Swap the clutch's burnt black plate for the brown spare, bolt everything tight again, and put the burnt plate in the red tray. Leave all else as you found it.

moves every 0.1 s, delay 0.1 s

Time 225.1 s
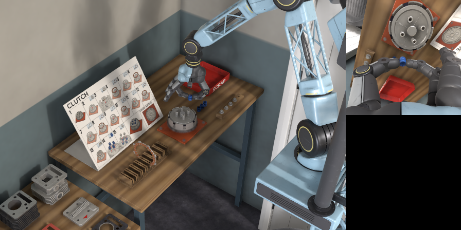C541 R524850688496600501403496525012t500479658i530598675m500515660r470602674e603704647

R512538512502525502500i500498501r500498501
R507533506502517502500
R503528503501509501500
R502523502
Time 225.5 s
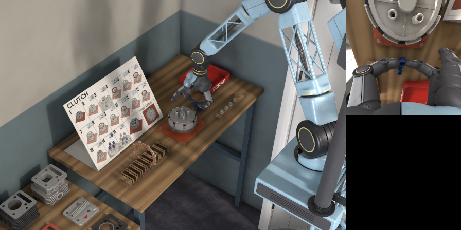C541 R530865694494600504419493558012t500479658i530597676m500515660r470600675e598708650

R500518499
R500512499
R500508499
R500505500
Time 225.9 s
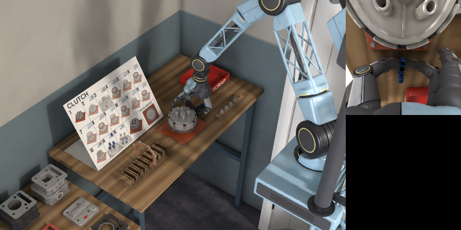C541 R530872694494600504421492560012t500479658i530597676m500515660r470599675e594711653

R500503500
hold
hold
Rt500502499m500497498r500499500
